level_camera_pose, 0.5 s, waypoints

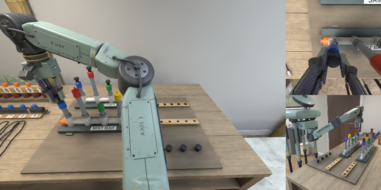R -351 283 393, 0 100 0, 100 0 2, 22. Base. Head 0 35. Camera 485, 0 58 82, 100 0 0
R412571348500600500600500502022 B500500500 E500500

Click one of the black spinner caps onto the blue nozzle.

R412575348501600500600499502012 E501499
